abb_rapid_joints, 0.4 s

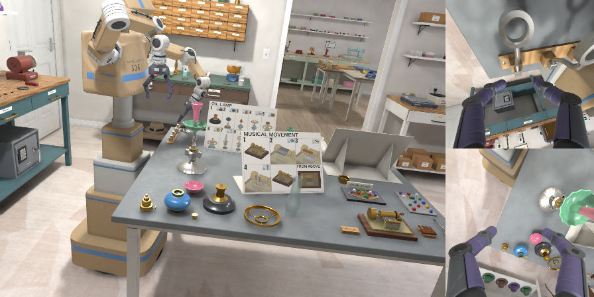R joints 142 42 -121 129 -72 32 142, 303 -283 390, 0 0 -100, 86 50 0, 77, tips 0 -47 146, 0 47 147. L joints 78 47 -127 79 -61 27 -147, 230 382 79, -48 -23 -85, 11 -97 21, 45, tips 0 31 146, 0 -30 146. Torso joints 588. Base. Camera 816 -1772 766, -12 92 -36, 98 17 10
T_ROB_R: MoveAbsJ [141.6,42.1,-120.7,128.9,-71.5,31.8,141.7], vmax, fine, tool0;
T_ROB_R: g_MoveTo 77.2;
T_ROB_R: Set_thumb [0.0,-47.2,145.8];
T_ROB_R: Set_index [0.0,46.6,146.7];
T_ROB_L: MoveAbsJ [78.3,47.3,-126.7,78.7,-60.9,27.3,-147.0], vmax, fine, tool0;
T_ROB_L: g_MoveTo 44.8;
T_ROB_L: Set_thumb [0.0,31.0,145.9];
T_ROB_L: Set_index [0.0,-30.4,146.3];
Set_torso [587.9];
Set_base [0.0,0.0,0.0];

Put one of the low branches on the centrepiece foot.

T_ROB_R: MoveAbsJ [141.5,41.9,-120.7,128.8,-71.6,32.0,141.8], vmax, fine, tool0;
T_ROB_R: g_MoveTo 77.9;
T_ROB_R: Set_thumb [0.0,-47.3,145.8];
T_ROB_R: Set_index [0.0,46.9,146.7];
T_ROB_L: MoveAbsJ [78.3,47.2,-126.5,79.1,-60.9,27.1,-146.6], vmax, fine, tool0;
T_ROB_L: g_MoveTo 45.3;
T_ROB_L: Set_thumb [0.0,31.2,146.0];
T_ROB_L: Set_index [0.0,-30.7,146.4];
Set_base [0.1,-0.1,0.0];
